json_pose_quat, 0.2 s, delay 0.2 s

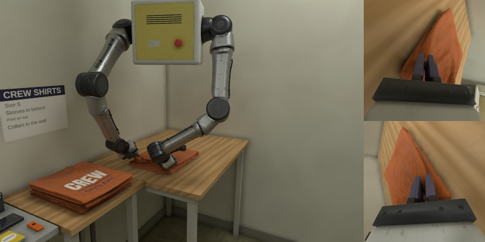R -34 -24 835, 81 -23 -55, -56 -58 -59, 10. L 31 203 836, 80 -22 -55, 18 -79 59, 8. Base. Camera -1186 -304 1302, 96 19 -21, 20 -98 1
{"right": {"position": [-0.034, -0.024, 0.835], "rotation": [0.120, -0.760, 0.441, -0.462], "gripper": 0.010}, "left": {"position": [0.031, 0.203, 0.836], "rotation": [0.238, 0.852, 0.222, 0.410], "gripper": 0.008}, "base": [0.000, 0.000, 0.000]}

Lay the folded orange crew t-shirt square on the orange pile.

{"right": {"position": [-0.037, -0.024, 0.842], "rotation": [0.119, -0.760, 0.441, -0.462], "gripper": 0.068}, "left": {"position": [0.029, 0.204, 0.842], "gripper": 0.066}}
